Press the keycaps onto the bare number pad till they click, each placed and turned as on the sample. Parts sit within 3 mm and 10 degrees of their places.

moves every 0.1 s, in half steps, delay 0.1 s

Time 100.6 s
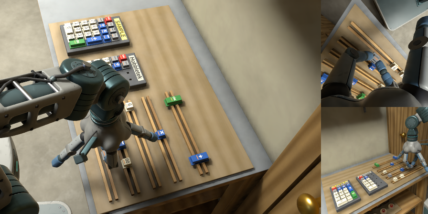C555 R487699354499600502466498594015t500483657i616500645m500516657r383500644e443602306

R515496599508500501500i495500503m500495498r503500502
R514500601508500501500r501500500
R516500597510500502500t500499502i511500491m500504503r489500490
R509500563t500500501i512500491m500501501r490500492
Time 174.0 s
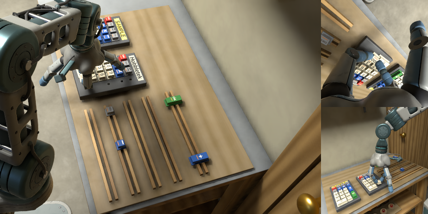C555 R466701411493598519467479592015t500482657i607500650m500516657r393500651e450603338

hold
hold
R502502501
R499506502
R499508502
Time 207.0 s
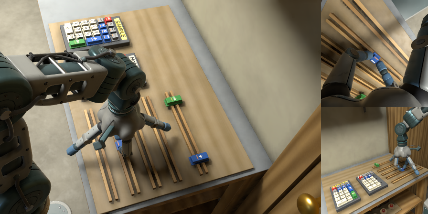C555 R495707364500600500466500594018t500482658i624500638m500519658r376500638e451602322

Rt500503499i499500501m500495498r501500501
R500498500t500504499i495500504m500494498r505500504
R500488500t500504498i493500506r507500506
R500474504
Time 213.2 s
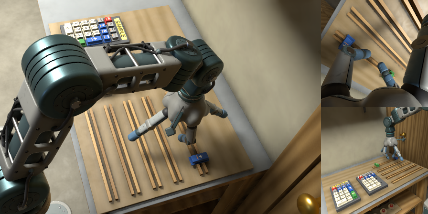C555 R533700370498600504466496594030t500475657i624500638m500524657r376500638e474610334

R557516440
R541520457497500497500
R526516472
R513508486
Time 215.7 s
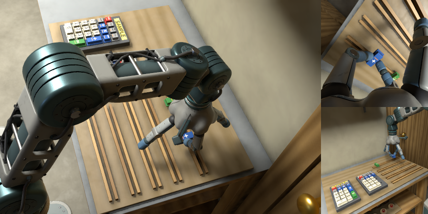C555 R533698368499600504466496594015t500483657i613500647m500516657r390500649e475610331

R418500571508500506500i494500504
R420500572508500506500
R419500573509500504500
R417500573507500503500
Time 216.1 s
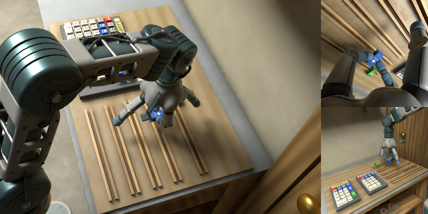C555 R515697383497599510467490594015t500483657i607500651m500516657r392500650e467607334

R418500571507500503500
R417500573509498504500
R417500573509498504500
R421500570509500504500
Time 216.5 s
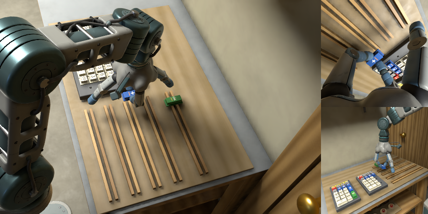C555 R497698398495599515467484593015t500483657i607500651m500516657r392500650e460605337

R432504559507500503500
R447512544505500502500
R471518526
R489522510
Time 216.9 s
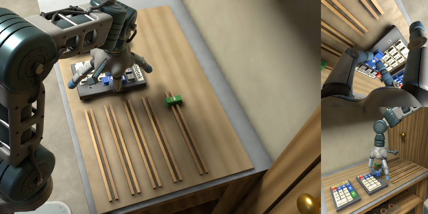C555 R484699409493598519467480592015t500483657i607500651m500516657r392500650e456604341

R497514501
hold
R500500500
hold
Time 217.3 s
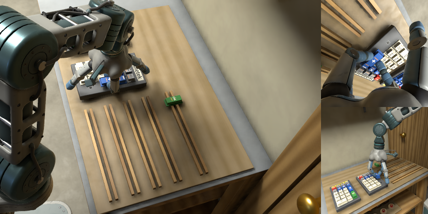C555 R483702410493598520467479592015t500483657i607500651m500516657r392500650e456604342

hold
R500502500
R500506500
R500510500
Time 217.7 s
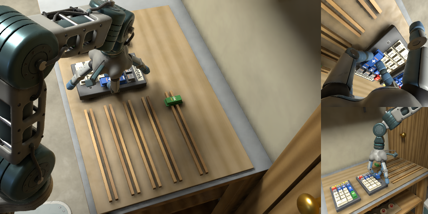C555 R483702410493598520467479592015t500483657i607500651m500516657r392500650e456604342

R498510499
hold
R500502500
hold
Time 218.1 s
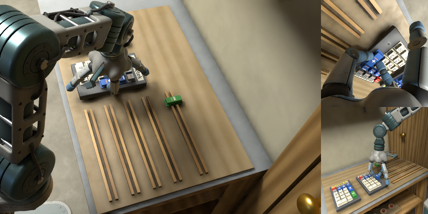C555 R483704410493598520467479592015t500483657i607500651m500516657r392500650e457605343

hold
hold
Rt500501500m500497499
Rt500501500m500500499
Rt500498500m500502500
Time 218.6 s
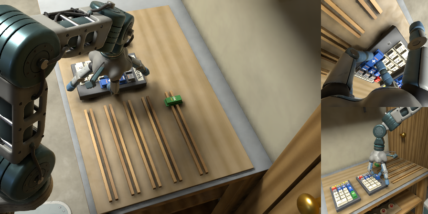C555 R483704410493598520467479592015t500483657i607500651m500517657r392500650e457605343

Rt500496500m500504500
Rt500493500i505500497m500507500r495500497
Rt500495500i511500492m500508500r490500493
Ri513500490m500509501r488500491
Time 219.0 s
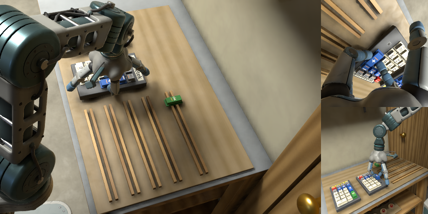C555 R483704410493598520467479592021t500479657i607500651m500519656r391500650e457605343

Ri511500491m500509502r489500492
R500496500i508500494r493500494
R501492498498500499500r496500496
R505490489495500498500i503500498m500499500r498500498
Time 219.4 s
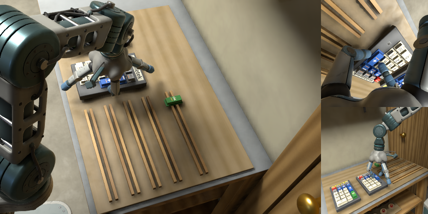C555 R483703410493598520467479592033t500476657i621500640m500527657r378500640e457604343

R509494475490500498500m500497500
R508502473490500498500r499500499
R505514485m500498500
R502522496
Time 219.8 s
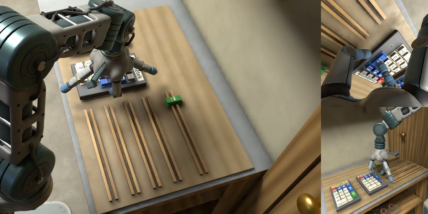C555 R485702406495599515467485593031t500476657i624500638m500526658r377500639e456604342

R501524498m500499500
R502526496m500500501
R502524495m500501502
R502512495
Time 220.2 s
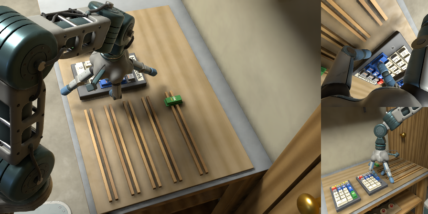C555 R485704407495599516466483592029t500476657i624500638m500523655r376500638e456604342

R502492495m500502504
R511480496
R528480497495500498500
R553488495493500497500m500499499
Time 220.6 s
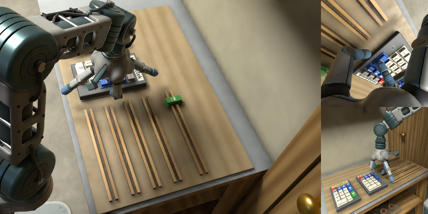C555 R486702406495599515467485593031t500476657i624500638m500525658r376500638e456604341

R578494493491500496500
R594496491491500496500
R599498489491500496500
R601500490491500496500
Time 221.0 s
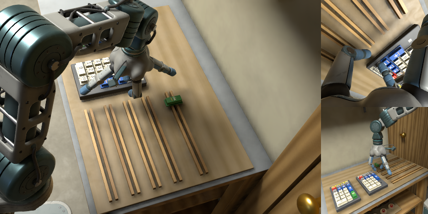C555 R500700404497600509466491594030t500476657i624500638m500524658r376500638e462607346

R598500491491500496500
R589506491491502496500
R574516491493502497500
R554520496495500496500
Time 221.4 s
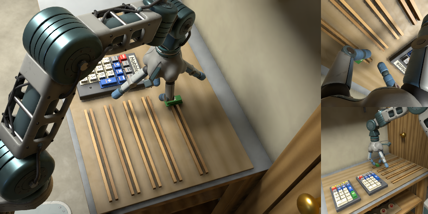C555 R521700402498600502466497594030t500476657i624500638m500524658r376500638e473613353

R535516496
R519510497
hold
hold
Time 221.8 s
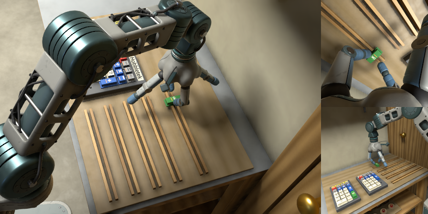C555 R529703401500600500466500594030t500476657i624500638m500524658r376500638e478617356

hold
hold
R500510500t500504500m500495500
R500520500
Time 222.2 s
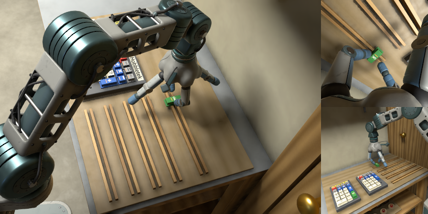C555 R529704401500600500466500594030t500476657i624500638m500524658r376500638e477617356

R500522500t500504500m500495500
R500516500t500504500m500495500
Rt500504500m500496500
Rt500501500m500498499
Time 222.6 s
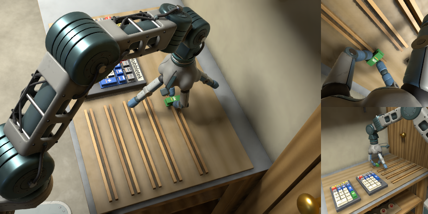C555 R529707402500600500466500594019t500481657i624500638m500519658r376500638e478618357

Rt500503498i498500502m500494497r502500501
R500498500i495500504m500493497r505500504
R500488500i494500506r507500506
R496474500t500503499i493500506m500495498r507500505
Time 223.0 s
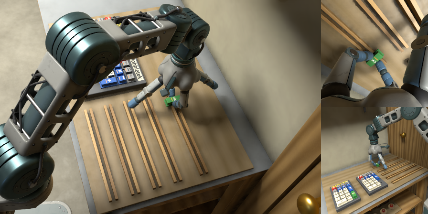C555 R529708401500600500466500594015t500483656i622500640m500516657r378500640e478618357

R479462502502500501500i493500505r507500505
R459456504504500502500i496500503r507500505
R428464505507500503500i497500502
R405476506509500504500i495500503r504500503
